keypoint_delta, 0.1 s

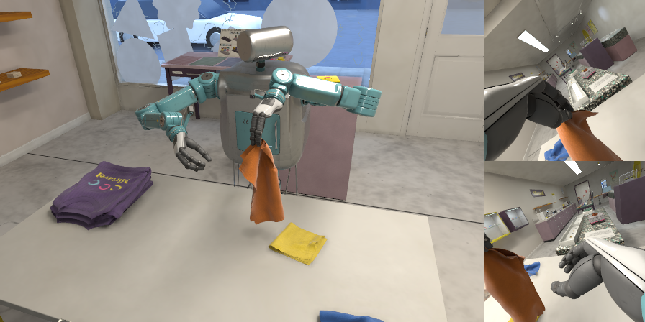R -142 533 980, 82 47 -34, -38 -2 -93, 30, tips 15 24 124, 21 69 126, 4 69 125. L 25 440 920, -22 90 -39, 26 44 86, 0, tips 15 -45 122, 22 -53 125, 5 -54 124. Base. Camera 1618, -2 48 88, 100 4 0

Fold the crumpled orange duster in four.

R500500500502500504498500496t500500500i500499500m500499500 L500500500t504473486i497520490m500509496
